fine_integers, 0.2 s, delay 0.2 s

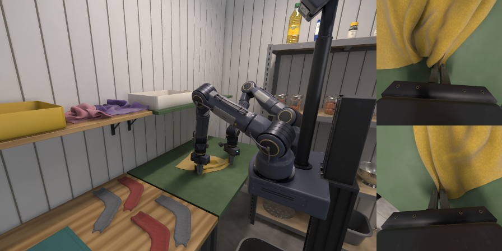R 368 -175 15, 0 0 -100, 88 -48 0, 5. L 471 56 16, 0 -1 -100, -100 0 0, 5. Base. Camera -37 904 585, 56 -79 -27, -82 -58 1
36841,-17481,1524,27009,16009,58,522,47101,5575,1552,22157,-22196,62,451,0,0,0

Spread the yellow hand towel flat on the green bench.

37061,-17654,1272,27004,16020,27,640,47067,5609,1299,22152,-22197,29,0,-14,5,1
